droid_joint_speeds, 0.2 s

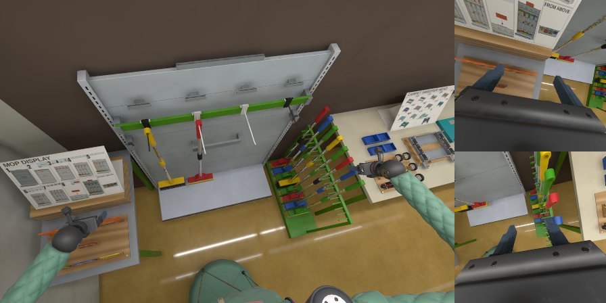R joints 67 110 -80 113 89 -50 8, 517 -773 334, 42 -2 -91, -4 -100 0, 60. L joints 76 90 -90 128 60 -55 44, 621 502 292, 51 -2 -86, -5 -100 0, 102. Torso joints 860. Base. Camera 339 67 1355, 37 -20 -91, -28 -95 9

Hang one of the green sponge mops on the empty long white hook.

[-0.07, 0.25, -0.32, -0.11, 0.23, 0.37, -0.48, 0.46, 0.00, 0.00, 0.00, 0.00, 0.01, -0.01, 0.00, 0.07, -0.004, 0.000, 0.000, 0.00]
